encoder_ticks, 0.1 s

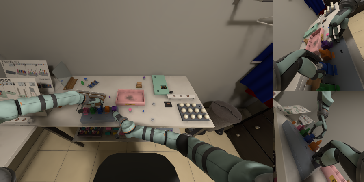R joints 34 6 -71 78 -28 -40 89, 416 163 53, 44 37 -82, 63 52 57, 0, tips 12 40 102, 20 41 105, 6 44 106. L joints 55 71 -82 93 109 -29 -24, 466 283 91, -1 2 -100, -62 79 2, 20, tips 13 -24 104, 20 -57 105, 6 -56 105. Torso joints 343. Base. Head 0 45. Camera 93 1 673, 68 0 -73, 0 -100 0
2434,2113,1239,2930,1724,1591,3059,0,12,40,102,20,41,105,6,44,106,2676,2851,1115,3109,3285,1721,1775,20,13,-24,104,20,-57,105,6,-56,105,343,0,0,2048,2049,2560

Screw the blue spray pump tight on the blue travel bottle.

2434,2113,1240,2925,1723,1593,3060,0,13,40,101,19,38,104,5,40,104,2621,2793,1238,2996,3532,1481,1439,5,14,-33,102,19,-51,104,5,-52,104,343,0,0,2048,2049,2560
